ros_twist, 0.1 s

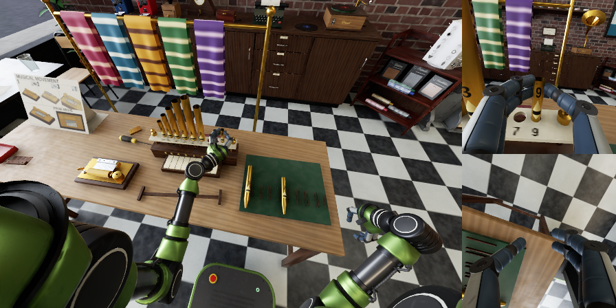R 393 -407 71, 5 -8 -100, -90 -43 -1, 39, tips 0 -29 145, 12 28 146, -12 27 146. L 664 171 193, 100 7 1, 7 -100 -1, 11, tips 0 14 144, 12 -14 147, -12 -14 146. Base. Head 11 52. Camera 106 15 770, 61 12 -79, 20 -98 0

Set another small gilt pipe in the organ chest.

right_twist: {linear: {x: 0.000, y: 0.000, z: 0.000}, angular: {x: 0.00, y: 0.00, z: 0.00}}
right_gripper: {position: 0.039}
right_thumb: {thumb_x: 0.000, thumb_y: 0.000, thumb_z: 0.000}
right_index: {index_x: 0.000, index_y: 0.000, index_z: 0.000}
right_middle: {middle_x: 0.000, middle_y: 0.000, middle_z: 0.000}
left_twist: {linear: {x: -0.001, y: 0.000, z: -0.008}, angular: {x: 0.00, y: 0.00, z: 0.00}}
left_gripper: {position: 0.000}
left_thumb: {thumb_x: 0.000, thumb_y: 0.000, thumb_z: 0.000}
left_index: {index_x: 0.000, index_y: 0.000, index_z: 0.000}
left_middle: {middle_x: 0.000, middle_y: 0.000, middle_z: 0.000}
cmd_vel: {linear: {x: 0.000, y: 0.000}, angular: {z: 0.00}}
head: {pan: 0.00, tilt: 0.00}
